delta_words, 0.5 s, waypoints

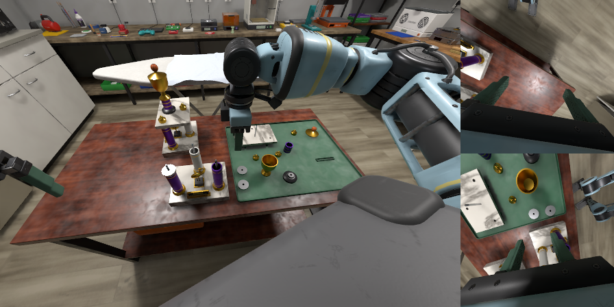R 20 319 332, 0 100 0, 6 0 -100, 53. L -386 266 112, 0 100 0, -90 0 -44, 110. Base. Head -26 49. Camera 512, 0 76 65, 100 0 0

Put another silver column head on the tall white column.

R right 22 down 135 away 9 ccw 1 L right 0 B500500500
